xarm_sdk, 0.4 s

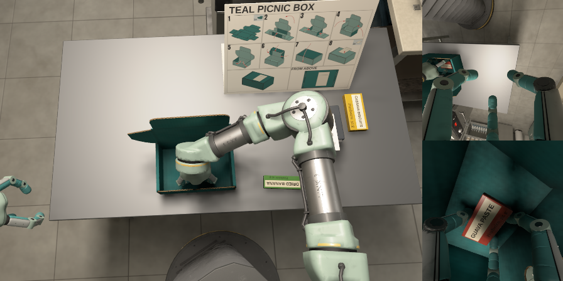R 435 -167 20, 0 0 -100, -87 49 0, 60, tips 0 -47 147, 27 19 146, -27 19 145. L 535 206 288, 0 -21 -98, 0 98 -21, 60, tips 0 38 147, 33 -19 147, -33 -19 147. Base. Camera 278 -121 1016, 22 -14 -97, -54 -84 0
right.set_servo_cartesian([435.5, -167.3, 20.0, 179.8, 0.0, -119.3])
right.set_gripper_position(357)
right.move_thumb(0.0, -47.1, 146.6)
right.move_index(27.2, 19.0, 145.6)
right.move_middle(-27.3, 19.0, 145.1)
left.set_servo_cartesian([534.6, 205.8, 288.3, -168.1, -0.2, 180.0])
left.set_gripper_position(361)
left.move_thumb(0.0, 38.3, 146.5)
left.move_index(33.4, -18.9, 146.5)
left.move_middle(-32.8, -18.8, 146.7)
base.move(0.0, 0.0, 0.0)

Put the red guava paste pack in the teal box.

right.set_servo_cartesian([435.3, -167.1, 17.1, 179.9, 0.1, -119.3])
right.set_gripper_position(414)
right.move_thumb(0.0, -52.8, 146.5)
right.move_index(31.9, 21.9, 145.6)
right.move_middle(-31.9, 21.9, 145.2)
left.set_servo_cartesian([534.5, 205.6, 288.2, -168.1, -0.2, 179.9])
left.set_gripper_position(363)
left.move_index(33.6, -19.1, 146.5)
left.move_middle(-32.5, -18.8, 146.8)
base.move(-0.1, -0.1, 0.0)
